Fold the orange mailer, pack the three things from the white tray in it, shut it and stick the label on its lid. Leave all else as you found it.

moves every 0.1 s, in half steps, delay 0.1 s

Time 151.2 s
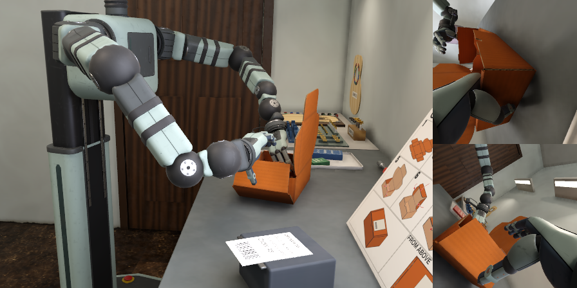C514 R524568478540570559531429563081t513489603i518588605m503589605r489590602e452514445 L552591539547587484532500595003t511469602i519454603m504452603r490450601e522517629

hold
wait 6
R499502499500502500500t500503501i500499500m500498500r500497501
R497504494500506500500t500505501i500498500
R497506491500506500500i500497500m500495500r500495500
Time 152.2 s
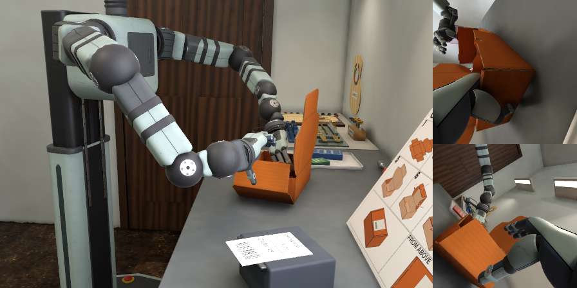C514 R523568478541570559531429563081t513490603i518586605m503589605r489589602e452513445 L552591539547587484532500595003t511469602i519454603m504452603r490450601e522517629

R499506493500506500500t500510502i500498500m500498500r500494500
R499508493500506500500t500503500i500503499r500500499
R499506493500506500500t500504500i500501499m500497500r500499500
R499506493500506500500t500502499m500495500r500496500
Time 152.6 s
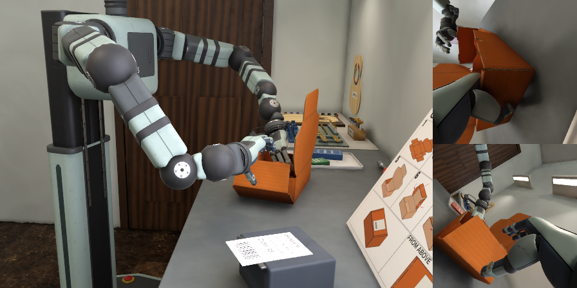C514 R523570475544570557535429561073t513498605i518581607m503585605r489585602e450513444 L552591539547587484532500595003t511469602i519454603m504452603r490450601e522517629

R499506493500504500500t500504500i500499499m500495500r500494500
R499508493500504500500t500504500i500497498m500495500r500495500
R499506493500506500500t500504500i500497498m500495500r500495500
R499506496t500504500i500502499m500495500r500494500
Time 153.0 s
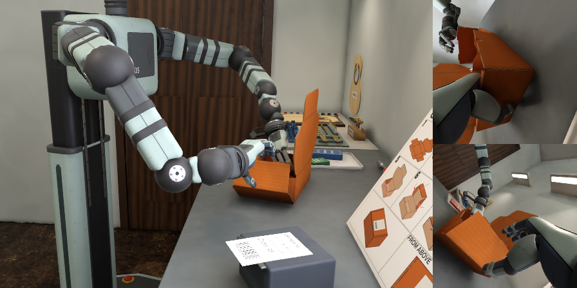C514 R523571474546570555537428559062t513502604i517576606m503579605r489579602e449514443 L552591539547587484532500595003t511469602i519454603m504452603r490450601e522517629

R499506496500504500500t500505500i500511498m500495500
R499508496501504499500t500505500i500511499m500495500r500495500
R499510496501504499500t500505500m500495500r500495500
R500518497501506499500i500502500m500495500
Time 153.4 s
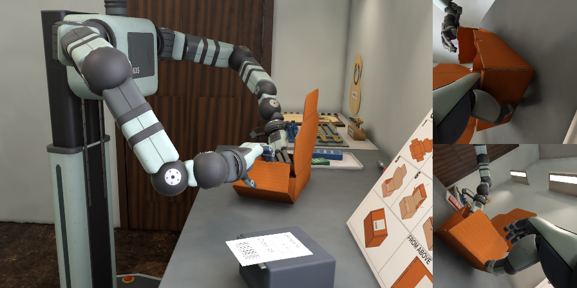C514 R522573473548569554538428558060t513508604i518587605m503573605r489572602e448515443 L552591539547587484532500595003t511469602i519454603m504452603r490450601e522517629

R501524499504506499500t500506500i500493502m500499500r500501500
R506536509507502496500t501517498i500486502m500496499e496558513
R508542520509500494500t499500500i500498500m500498500r500499500e493568518
R515532533t499496500i500500499e507540519
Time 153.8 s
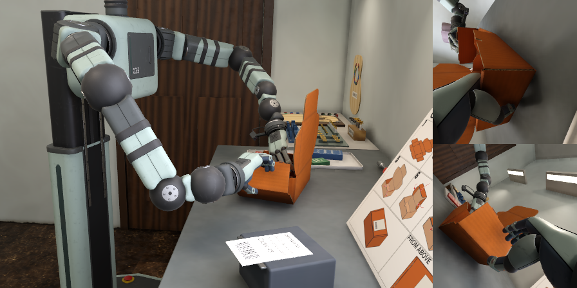C514 R523579474551566555538425554044t513517604i518578607m503570605r489572602e448522444 L552591539547587484532500595003t511469602i519454603m504452603r490450601e522517629

R520514544i500500499
R522500548500498500500t500496500i500493499
R522490548499494501500i500489500
R520482547494484503500t501505500i500499500m500499500
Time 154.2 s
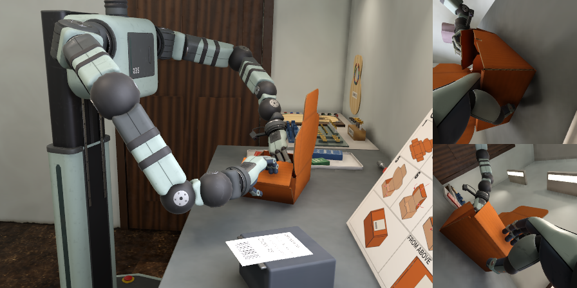C514 R527581483551564557536424553049t512510604i517576605m503569605r489570602e451526447 L552591539547587484532500595003t511469602i519454603m504452603r490450601e522517629

R518476544487478507500t501517498i500495501m500495500
R518480538479482512500t500499500i500496500m500501500
R515486533473490515500t500495500
R508494517479496510500t500490500m500503500
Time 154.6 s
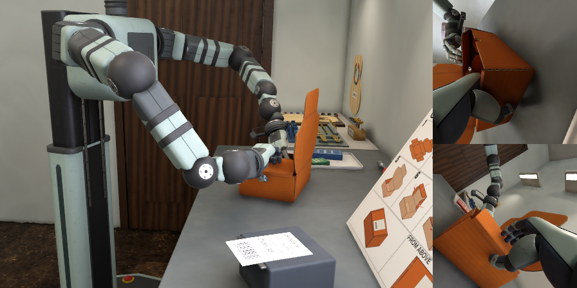C514 R531578492539574555533433566040t513515604i517570606m503567605r489570602e458517450 L552591539547587484532500595003t511469602i519454603m504452603r490450601e522517629

Rt500494500
R500500500
Rt500501500
hold
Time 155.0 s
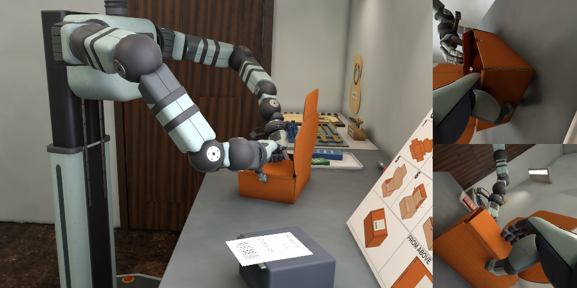C514 R531577493536578550534439571049t512507604i517569606m503569605r489570602e461509451 L552591539547587484532500595003t511469602i519454603m504452603r490450601e522517629

Rt500503500
R501504501493500504500
R500514503479500512500t500503500
R501520504467500518500
R500520503463502516500t500502500
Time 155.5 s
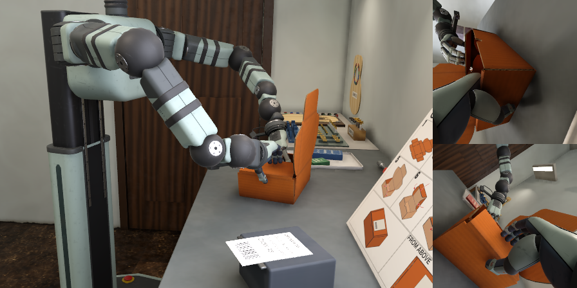C514 R531579493533583544537445575047t512509604i517569606m503569605r489570602e463504452 L552591539547587484532500595003t511469602i519454603m504452603r490450601e522517629

R500522500463502513500t500501500
R499528496464502509500t500500501i501500499
R497528494472504505500t500499500
R496530493483504505500
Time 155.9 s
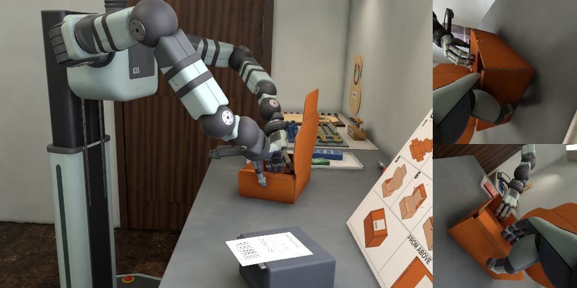C514 R531582493525595520541470586048t513510604i518571605m503571605r489570602e469491459 L552591539547587484532500595003t511469602i519454603m504452603r490450601e522517628

R497530494491502506500i500495501m500496501
Ri500494501m500495501
Ri500492501m500494501
Ri501491501m500493501
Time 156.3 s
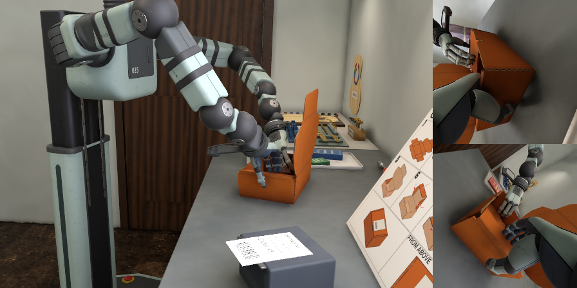C514 R530582493527595515542474587051t513509604i517574605m503573604r489570602e469489460 L552591539547587484532500595003t511469602i519454603m504452603r490450601e522517628

R499518496504500507500i501490501m500492501
R496506499515498507500i501490501
R494496497525498503500i501490500m501492501
R493490496533498493500
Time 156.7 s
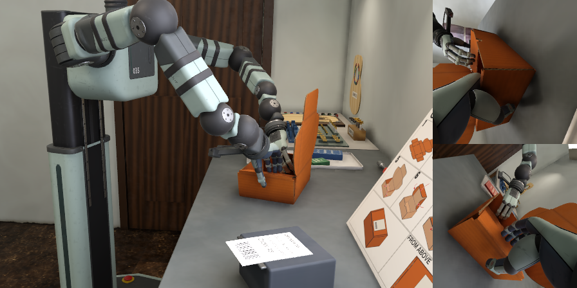C514 R530582493525594524541467585046t513509604i518568606m503568606r489570602e469492458 L552591539546587484532501595003t511469602i519454603m504452603r490450601e522517628

R493488496537498487500
R494490497537498484500i500499500m500502500
R500492503530500485500t500502500i499501500m500503499
R503494511521500488500i499502500m499504499
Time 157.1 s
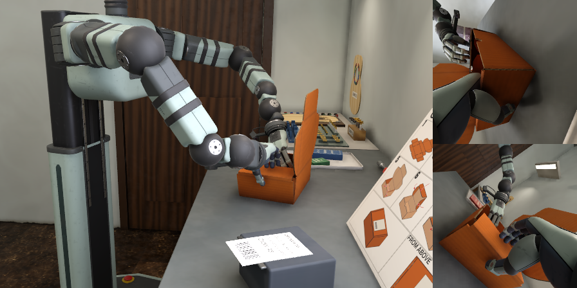C514 R529579493533582548536442573044t512507604i518563605m504565606r489570602e463505452 L552591539547587484532500595003t511469602i519454603m504452603r490450601e522517629

R503496511511500495500t501503500i499503500
R503500506504500499500t501504500i500503500
Ri500503500m500501500
hold
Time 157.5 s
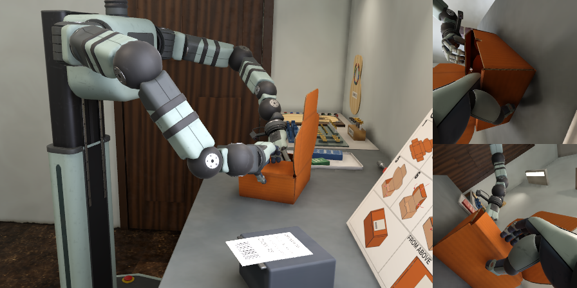C514 R530578495536576554534436569046t512509604i517567605m503568605r489570602e461512451 L552591539547587484532500595003t511469602i519454603m504452603r490450601e522517629

Rt502504500i500502500
hold
Rt502504501
hold
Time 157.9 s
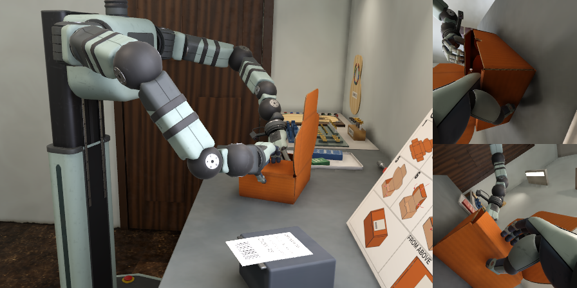C514 R530578495536576554534436569046t512510604i518569605m503569605r489570602e461512451 L552591539547587484532500595003t511469602i519454603m504452603r490450601e522517629

hold
hold
hold
R503498509t501502499
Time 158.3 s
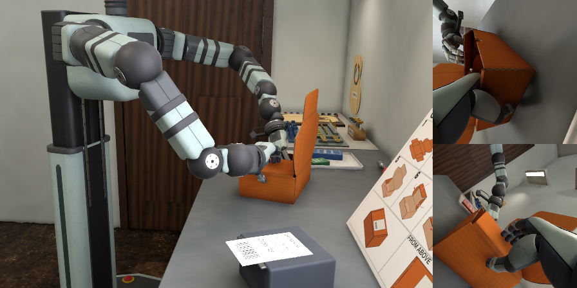C514 R530578495536576554534436569046t513511605i518569605m503569605r489570602e461512451 L552591539547587484532500595003t511469602i519454603m504452603r490450601e522517629

R507496516
hold
R501500504
hold
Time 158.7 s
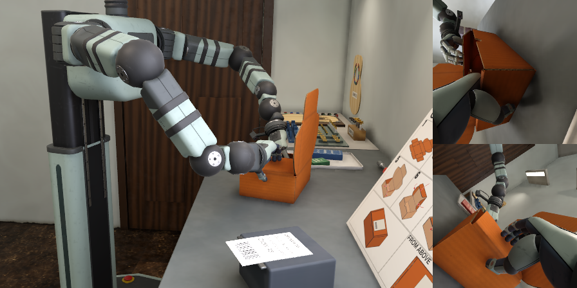C514 R531578497536576554534436569047t512509604i518569605m503569605r489570602e462511452 L552591539547587484532500595003t511469602i519454603m504452603r490450601e522517629

hold
R504504504489502505500
R504506507479502510500i500499500
R506506509473502509500
R506508509472500511500t501503500r500499500
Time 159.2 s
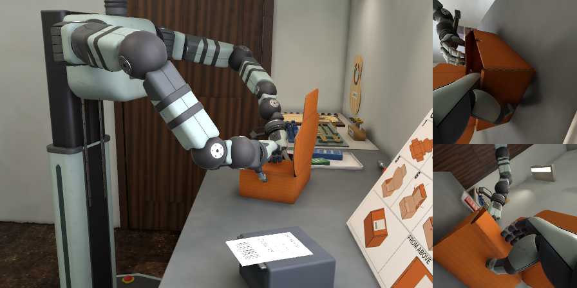C514 R531579497534581547536442573047t513509604i518569605m503569605r489570602e464506453 L552591539547587484532500595003t511469602i519454603m504452603r490450601e522517629

R506508506471500514500
R506508506471502514500t500502500r500498500e519454523
R506510506471502514500i500499500m500499500r500499500
R504508504474500514500
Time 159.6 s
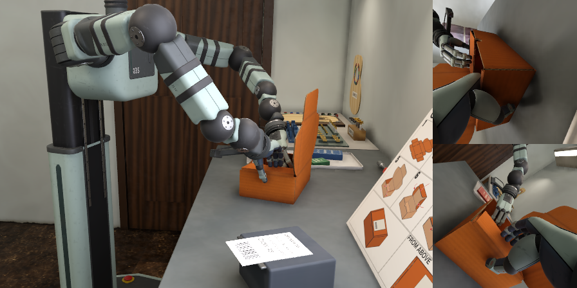C514 R532580498526592529541463583046t513510604i518568605m503569605r490569602e468494458 L552591539547587484532500595003t511469602i519454603m504452603r490450601e522517629

R503506503483500508500t499502500
hold
R501502499500500500500t499503500
hold
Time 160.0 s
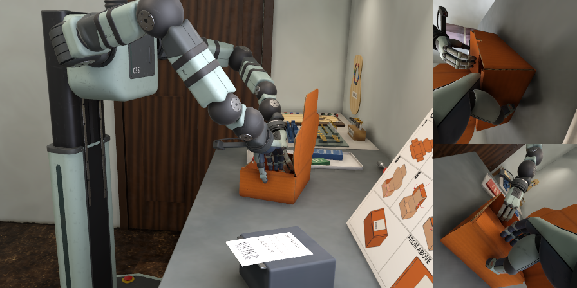C514 R532582498520597517543476587045t513510604i518568605m503568605r490568602e471488462 L552591539547587484532501595003t511469602i519454603m504452603r490450601e522517629

hold
R503506503487500507500t500502500r500499500
R504510507474500514500t500501500m500498500
R504512507469500516500t500508500i500496500r500495500
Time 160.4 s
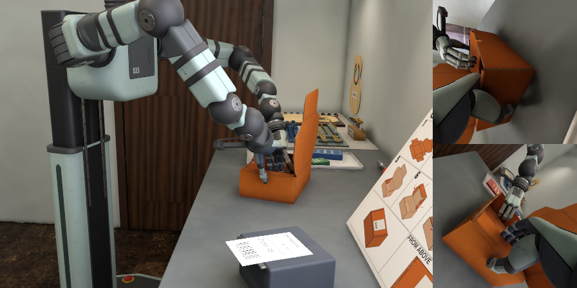C514 R532582498518597514543480588044t513511604i518568605m503568605r490568602e472487464 L552591539547587484532500595003t511469602i519454603m504452603r490450601e522517629

R506514506467500515500r500495500
R504514504467500515500i500496500r500495500
R501514504470500515500t501510499i500496500m500498500r500496500
R503510503481500510500t501511499i500496500m500497500
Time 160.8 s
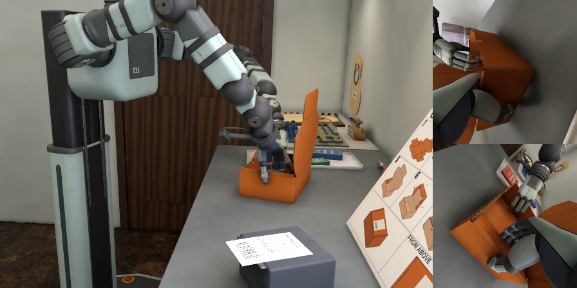C514 R532585498507599490544506590040t513512605i518564605m503566605r490563602e478480476 L552591539547587484532500595003t511469602i519454603m504452603r490450601e522517629

Rt501512498i500496499m500496499r500498500
Rt501513498i500496499r500498500
Rt500510499i500498500m500499500
R501502504t500507499i500500501
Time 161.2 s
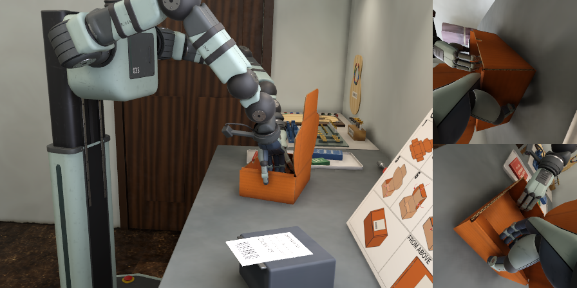C514 R532586498502598481543516589035t513514604i518561605m503562604r490560602e479479481 L552591539547587484532500595003t511469602i519454603m504452603r490450601e522517628

Rt500505500m500501501
R501502504501500499500t500503500i500501500
R501504501506500497500t500501500i500500499m500500499
R499508499510500493500i500499500m500497500r500502500
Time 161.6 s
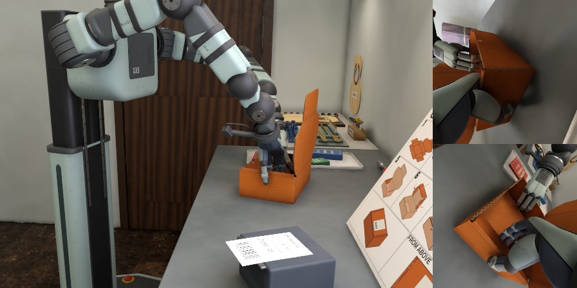C514 R532586498503598482544515589037t513513605i518562605m503563605r490559602e479479481 L552591539547587484532500595003t511469602i519454603m504452603r490450601e522517629

R497510494513498487500t501512498i500494499r500498500
R496510493513498482500t502525494i500487497m500494499r500497500
R493512493513500473500t503536488i499481495m500492498
R494510494512500472500t503533488i499483495
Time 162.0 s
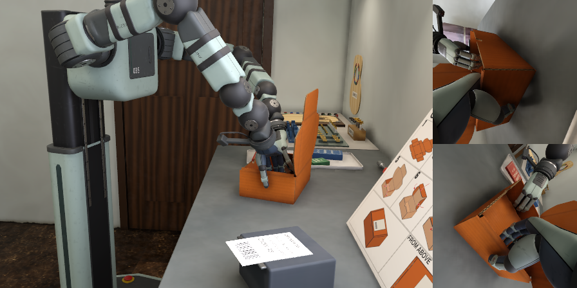C514 R532587497514598490544503590026t513519604i518556604m503558604r490557602e477481475 L552591539547587484532500595003t511469602i519454603m504452603r490450601e522517629

Rt504530488i499486495m500493498r500498500
R503506509503498494500t504523492i500487496m500496499r500496500
Rt503516495i500490497m500498500
Rt502511498i500494499m500501501
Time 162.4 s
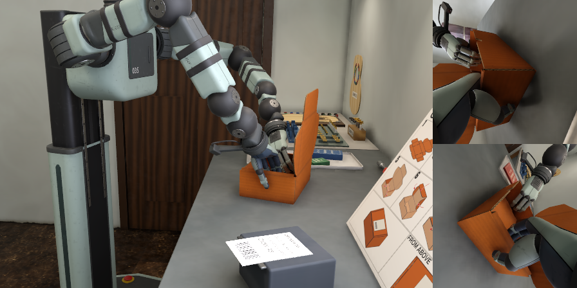C514 R531587495524597493544496590015t512525603i517553604m503553603r490554602e475483470 L552591539547587484532500595003t511469602i519454603m504452603r490450601e522517628

R504508507504500496500t501506499i500497499m500501500
R501510504509500483500t500502500i500499500r500501500
R499512499513500473500t500503499m500498499
R497514494513502471500
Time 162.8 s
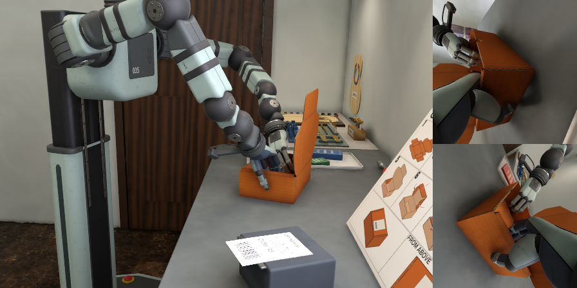C514 R531588496532595496544489589019t512521604i518552604m503554603r490553602e474484468 L552591539547587484532500595003t511469602i519454603m504452603r490450601e522517628

R497516491513504471500t501500501i500503501m500501502r500501500
R496520490515504469500t502509499i500496499m500502501r500498500
R497520489513504476500t503521494i499488496m500497500r500497500
R499514490507504487500t504531487i499481493m501491497r500496499
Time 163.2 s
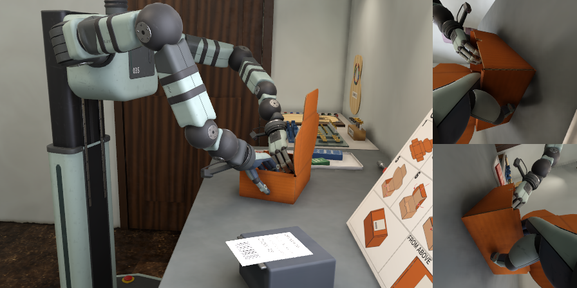C514 R531590495552585505541470586019t512523604i518555605m503555605r489555602e471494460 L552591539547587484532501595003t511469602i519454603m504452603r490450601e522517629

Rt504526490i499483494r501493498
Rt504521492
Rt504514495i500490496
Rt504509497i501494498m500498499r500497499
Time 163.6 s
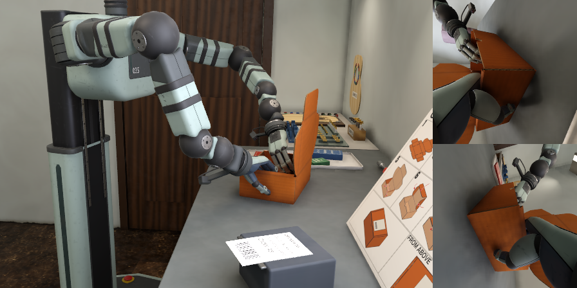C514 R531591494555584505541468585010t511529603i517550604m504552604r490554602e469498458 L552591539547587484532500595003t511469602i519454603m504452603r490450601e522517628

Rt505519493i500488496m500493497r500494498
Rt506527487i500483493m500491496r500492497
Rt506528486
Rt506529486i498482492m500489495
Ri495485492
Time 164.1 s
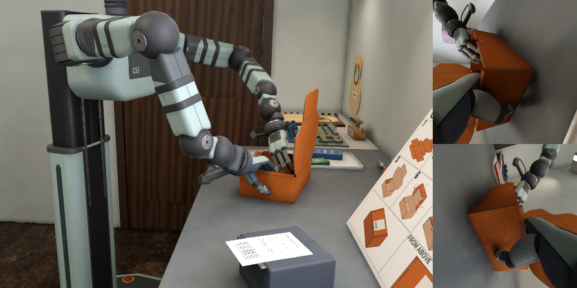C514 R531591493555584505541468585007t511530602i521547604m504551604r490553602e469498458 L552591539547587484532500595003t511469602i519454603m504452603r490450601e522517628

Ri495486493
R501502501
R501506501499500501500
R504512501493500504500
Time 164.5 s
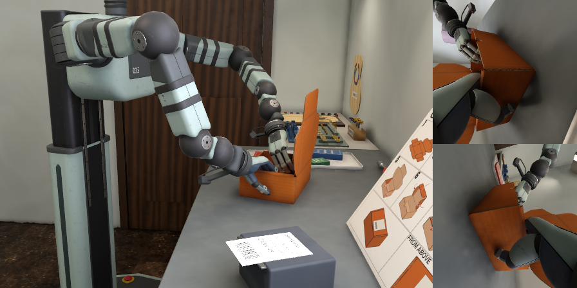C514 R531591494554584505541468585005t510530602i516547604m503550603r489552602e469498458 L552591539547587484532500595003t511469602i519454603m504452603r490450601e522517628

R504520501489500505500
R504526501487500507500
R504530501486500508500t507528485i501485493m501494498r501497499
R504530501486502508500
